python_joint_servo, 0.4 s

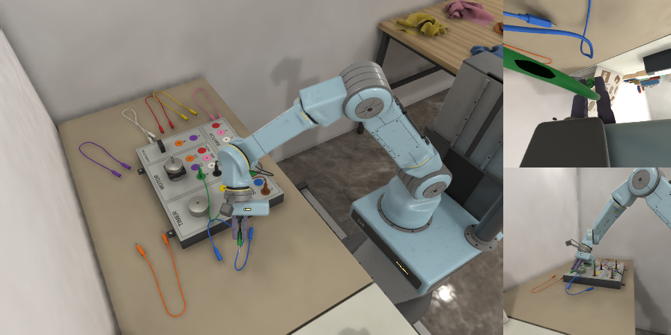R joints 16 33 -10 100 38 69 41, 597 -95 125, 33 56 -76, -86 50 -1, 11. Torso joints 428. Base. Camera 795 353 918, -32 -59 -74, -87 49 -2
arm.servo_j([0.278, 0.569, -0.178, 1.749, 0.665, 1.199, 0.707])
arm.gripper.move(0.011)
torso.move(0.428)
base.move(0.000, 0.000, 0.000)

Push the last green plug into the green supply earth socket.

arm.servo_j([0.292, 0.550, -0.181, 1.561, 0.255, 1.468, 0.656])
arm.gripper.move(0.000)
